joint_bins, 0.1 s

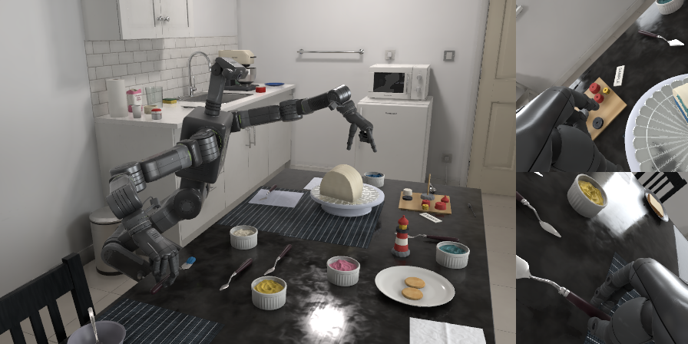R joints 113 132 -86 64 103 -68 -52, 57 -814 63, -4 -9 -100, 93 -37 0, 9, tips 15 35 124, 23 58 125, 6 59 125, -10 43 56, -22 42 51. L joints 112 2 -74 55 74 -74 24, 663 -75 224, 0 0 -100, -87 50 0, 58, tips 19 -1 127, 17 -106 124, 6 -42 73, -10 -39 64, -21 -38 57. Torso joints 148. Base. Camera 363 -1831 664, -6 95 -29, 100 5 -2

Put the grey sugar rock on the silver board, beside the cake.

128 128 128 128 128 128 128 0 128 128 128 128 128 128 128 128 128 128 128 128 128 128 128 128 128 128 128 128 128 128 190 128 128 128 128 128 128 128 128 128 128 128 128 128 128 128 128 128 128 128
